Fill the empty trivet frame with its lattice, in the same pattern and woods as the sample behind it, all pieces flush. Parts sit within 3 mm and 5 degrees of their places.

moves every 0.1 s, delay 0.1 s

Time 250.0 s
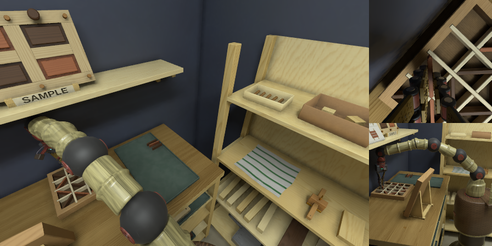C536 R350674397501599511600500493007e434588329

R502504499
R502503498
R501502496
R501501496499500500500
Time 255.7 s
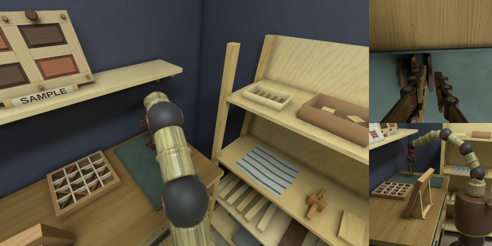C536 R457679446500600500566500425013e486573352

R499497498
hold
R500498498
hold
hold
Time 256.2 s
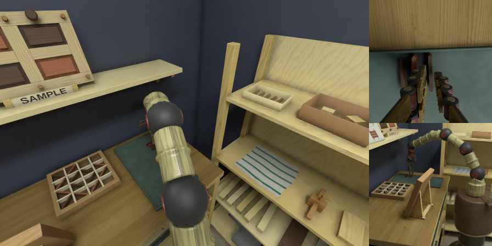C536 R456679446500600500566500425013e486573352

R500502498
R500506498500499500500
R500507498
R500506499
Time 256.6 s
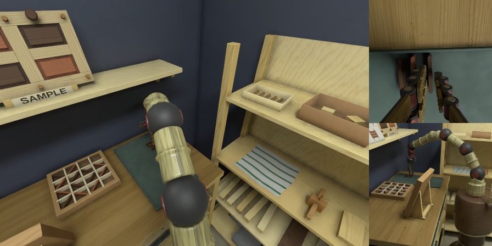C536 R456681446500600500566500425013e486573352

R501505498
R501505498
hold
hold
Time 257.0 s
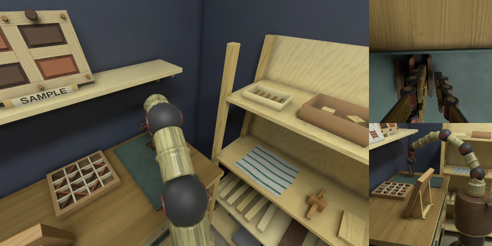C536 R456684446500600500567500425013e486575353

hold
R500498499501500500487
hold
R500498498500500500500
hold
